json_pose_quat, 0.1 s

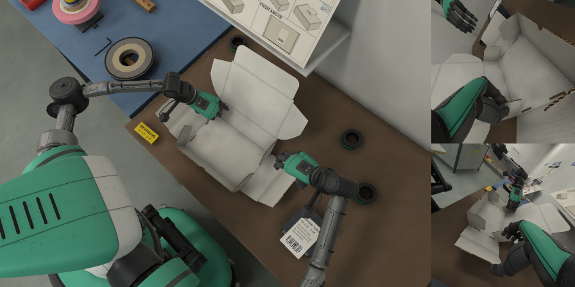R 523 -194 157, 1 13 -99, -1 99 13, 70, tips 16 4 125, 21 89 125, 4 90 126, -13 90 122, -27 92 108. L 528 161 75, 28 15 -95, -24 97 9, 0, tips 14 -36 124, 18 -49 125, 4 -48 125, -12 -47 121, -28 -89 109. Base. Camera 235 -327 1183, 19 33 -92, 71 -70 -11
{"right": {"position": [0.523, -0.194, 0.157], "rotation": [0.006, -0.007, 0.998, 0.067], "gripper": 0.070, "thumb": [0.016, 0.004, 0.125], "index": [0.021, 0.089, 0.125], "middle": [0.004, 0.090, 0.126], "ring": [-0.013, 0.090, 0.122], "little": [-0.027, 0.092, 0.108]}, "left": {"position": [0.528, 0.161, 0.075], "rotation": [0.148, -0.111, 0.981, 0.060], "gripper": 0.000, "thumb": [0.014, -0.036, 0.124], "index": [0.018, -0.049, 0.125], "middle": [0.004, -0.048, 0.125], "ring": [-0.012, -0.047, 0.121], "little": [-0.028, -0.089, 0.109]}, "base": [0.000, 0.000, 0.000]}

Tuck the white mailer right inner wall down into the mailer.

{"right": {"position": [0.537, -0.241, 0.144], "rotation": [0.007, -0.003, 0.995, 0.102], "thumb": [0.015, 0.004, 0.125]}, "left": {"position": [0.527, 0.162, 0.071], "rotation": [0.145, -0.112, 0.981, 0.061], "thumb": [0.022, -0.056, 0.116], "index": [0.019, -0.036, 0.120], "middle": [0.005, -0.045, 0.123], "ring": [-0.012, -0.045, 0.120], "little": [-0.027, -0.090, 0.109]}}
